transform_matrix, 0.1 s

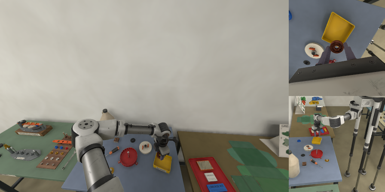R 618 -106 110, 0 0 -100, -94 -33 0, 42. Base. Camera 261 -1 748, 87 -1 -49, -1 -100 0
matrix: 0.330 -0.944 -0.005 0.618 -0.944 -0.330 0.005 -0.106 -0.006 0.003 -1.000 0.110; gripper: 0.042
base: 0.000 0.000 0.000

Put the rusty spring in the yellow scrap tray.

matrix: 0.387 -0.922 -0.005 0.615 -0.922 -0.387 -0.004 -0.122 0.002 0.006 -1.000 0.090; gripper: 0.032
